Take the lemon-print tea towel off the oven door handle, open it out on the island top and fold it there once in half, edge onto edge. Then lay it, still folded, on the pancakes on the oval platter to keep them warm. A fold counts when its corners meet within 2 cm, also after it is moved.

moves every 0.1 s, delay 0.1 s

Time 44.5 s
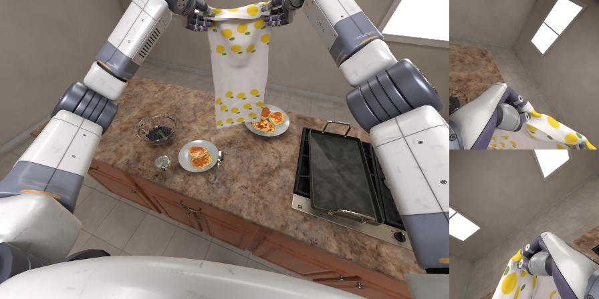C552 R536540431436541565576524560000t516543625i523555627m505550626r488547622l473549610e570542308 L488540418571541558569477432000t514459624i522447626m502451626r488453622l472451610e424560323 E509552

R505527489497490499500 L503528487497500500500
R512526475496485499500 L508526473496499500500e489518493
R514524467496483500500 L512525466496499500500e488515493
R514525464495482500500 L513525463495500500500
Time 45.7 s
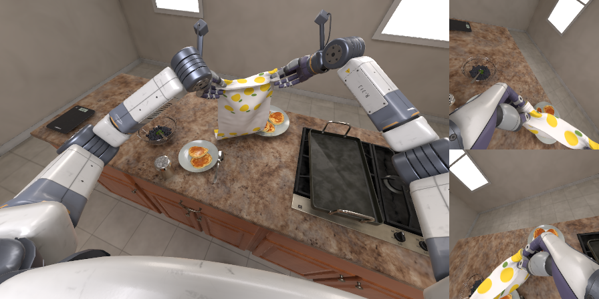C552 R546579396418554520544536582000t516543625i523555627m505550626r488547622l473549610e604571292 L498579382570553548570463440000t514459624i522448626m502451626r488453622l472451610e416583315 E509552

R509541466492494497500 L510541465491499500500
R509540466493494497500 L510540466491500501500
R510540466493494496500 L510540466492500501500
R511540466493494496500e513515479 L510540465492500501500
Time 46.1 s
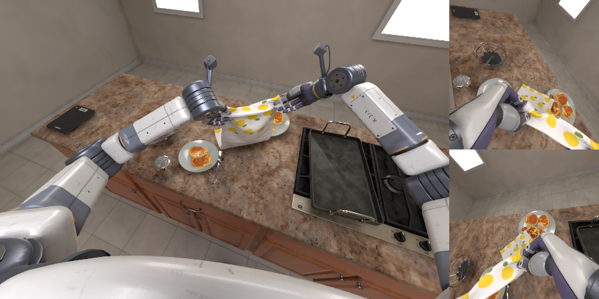C552 R551598379420560505538544581000t516543625i523555627m505550626r488547622l473549610e612579283 L503598365569560541571456446000t514459624i522448626m502451626r488453622l472451610e417592310 E509552

R510539466492495496500e511516478 L511539465492500501500
R509536467493498496500 L510536467492500501500
R509533469494500495500 L509533469492500501500e505515490
R509532468493501495500 L509532469491500501500e506514491
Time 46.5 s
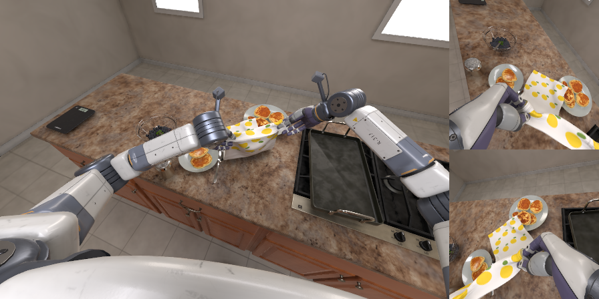C552 R555615364424565495537550578000t516543625i523555627m505550626r488547622l473549610e617584273 L507615351568565534572451451000t514459624i522448626m502451626r488453622l472451610e419600305 E509552

R508531468493501495500 L509530469492500501500e507514490
R508532468494501495500 L509531468492500502500e508515489
R509531469494502495500 L509531469492500502500e508515488
R509531469493502495500 L510531469492500501500e508516487
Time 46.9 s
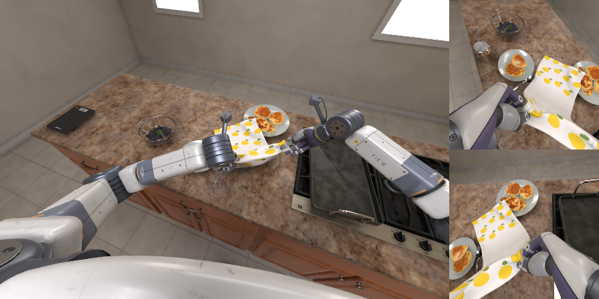C552 R559628350429570490543554573000t516543625i523555627m505550626r488547622l473549610e622587264 L511628337566570526573447458000t514459624i522448626m502451626r488453622l472451610e421607301 E509552

R508531469493501495500 L509532469492500501500e507516487
R508532469494501495500 L509532469492501502500e507515486
R509531469494501495500 L509531469492501502500e508514486
R509531468494502495500 L509531469492500501500e508514485
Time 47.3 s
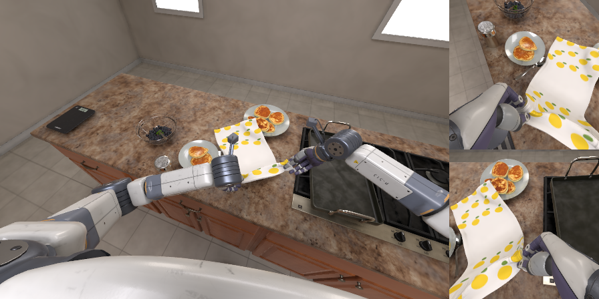C552 R562642337434574485548557566000t516543625i523555627m505551626r488547622l473549610e626588257 L515642323565574517574444463000t514459624i522448626m502451626r488453622l472451610e425613295 E509552

R508531468493502495500 L509531469492500501500e508514485
R509531469493502495500 L509531469492500502500e509515482
R508531470494501495500 L509530470492500502500e511519474
R507524476495501496500 L507524476494500501500e509516476
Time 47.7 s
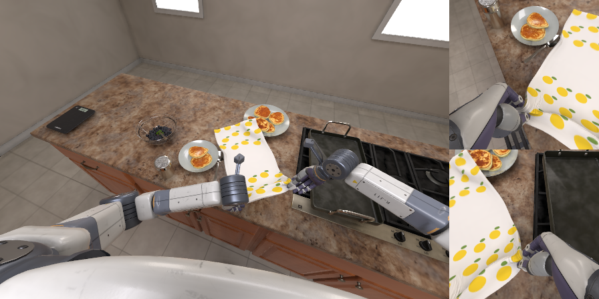C552 R566655323439576480554559559000t516543625i523554627m505551626r488547622l473549610e628589250 L519655310563577509575441470000t513459624i522448626m502451626r488453622l472451610e428620288 E509552

R505517483497501497500 L505517483496500500500
R502508492 L502508492498500500500
R500503498
R500500501499500500500
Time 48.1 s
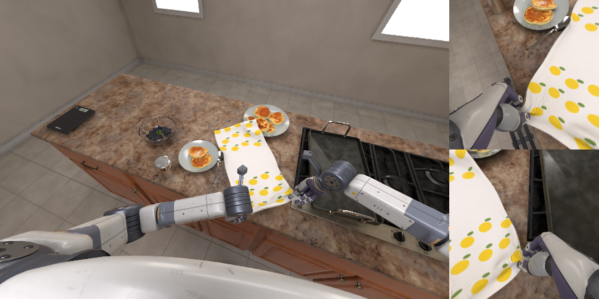C552 R568662317441578478557559557000t516543625i523554627m505551626r488547622l473549610e629590246 L521662304563578505576440473000t513459624i522448626m502451626r488453622l472451610e431624281 E509552

R500500500 L500500501
hold
hold
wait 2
R499500501 L499500500
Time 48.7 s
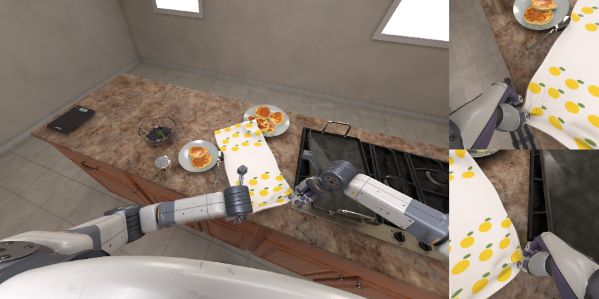C552 R568662317441578477557560556000t516543625i523554627m505551626r488547622l473549610e629590246 L521662304563578505576440473000t513459624i522448626m502451626r488453622l472451610e431624281 E509552

hold
hold
hold
Rt503530486i497481492m499493496r500502500l499503500 Lt505474488i497518492m503507496r500498500l499497500
Rt500508496i498498498m499508499r499511501l497514502 Lt503494496i499501498m502494499r498488501l497487502
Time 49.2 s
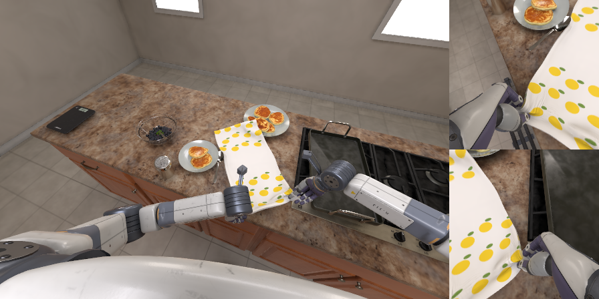C552 R568662317441578477557560556000t516543625i523555627m505551626r488547622l473549610e628590247 L520662304563578505576440473000t513459624i522448626m502451626r488453622l472451610e431624281 E509552

Rt500482500i501515500m499522500r499527501l498527501 Lt502519501i499483501m501477500r499475501l498475501
Rt501474500i503522499m501528501r499528500l501527499 Lt501529502i499475499m501470501r499473500l500475500
Rt500471500i501522498m501521500r501520499l502517498 Lt501529502i499476499m501478499r501482499
Rt500483499i500512498m500510499l501508499 Lt500514500r501491499l502491499
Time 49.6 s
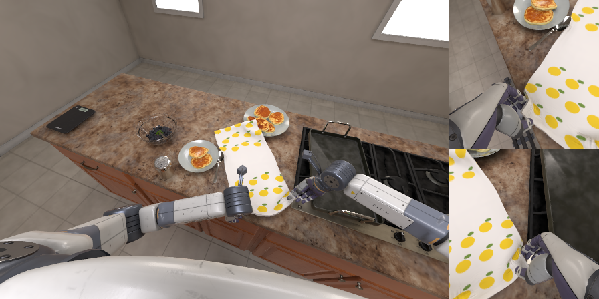C552 R568662317441578477557560556033t515525625i521572626m504574626r486575623l472576610e628590247 L520662304563578505576440473037t515479625i521429626m503425627r486427623l470425611e431624281 E509552

Rt500493499i500504499m500502499r501503499l500505499 Lt500503500i500496500m500498499r501496499l502495499
Rl500504499 Lt500499500
Rl500504499
hold
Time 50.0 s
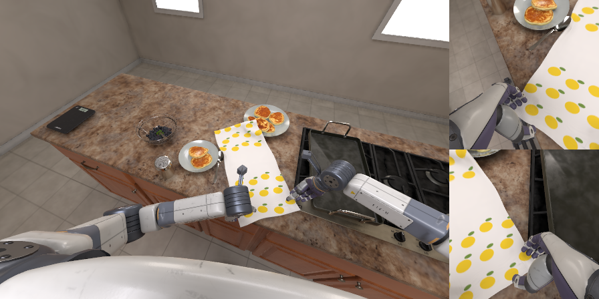C552 R568662317441578477557560556051t515514624i521580625m504579625r488580622l473581609e629590247 L520662304563578505576440473051t515486625i521421626m504420625r487421621l473419610e431624281 E509552

hold
hold
hold
Rl499501500
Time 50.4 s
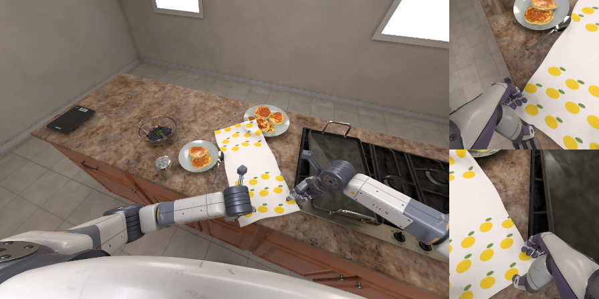C552 R568662317441578477557560556051t515514624i521580625m504579625r488580621l473583609e629590247 L520662304563578505576440473050t515486625i521421626m504420626r487420621l473419609e431624281 E509552

hold
Rl498500500
R504497499 L499496499500501500500
R508490498 L496490496500503500500
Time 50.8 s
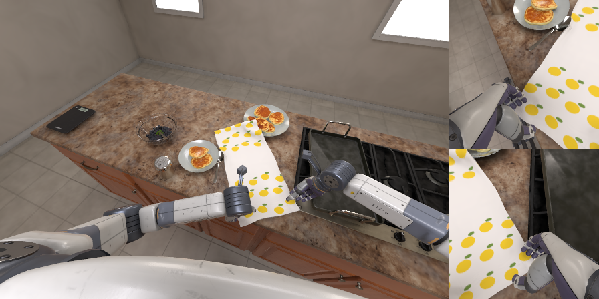C552 R568662317441578477557560556051t515514624i521580625m504579625r488580621l473583609e629590247 L520662303563578505576440473050t515486625i521421626m504420626r487420621l473419609e431624281 E509552

R513481497l499500500 L492482493500505500500
R517474496 L489475489500508500500
R516472499502498500500 L488472492501510501500
R509474505504494499500 L490474500502511503500e494489516
